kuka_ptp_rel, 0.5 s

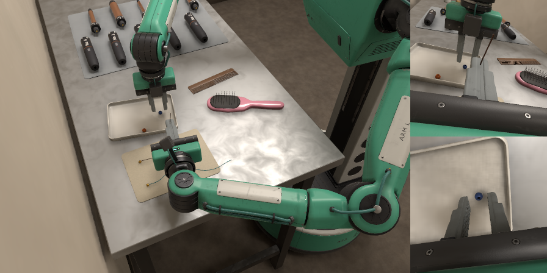R joints 79 18 -90 82 -100 86 -20, 632 -30 37, -1 0 -100, -99 10 1, 24. L joints 46 39 -51 79 143 -67 94, 630 127 115, -9 -99 -6, -100 9 4, 0. Torso joints 639. Base. Camera 716 741 789, -18 -62 -76, -95 31 -3

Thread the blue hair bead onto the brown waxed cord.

; hold
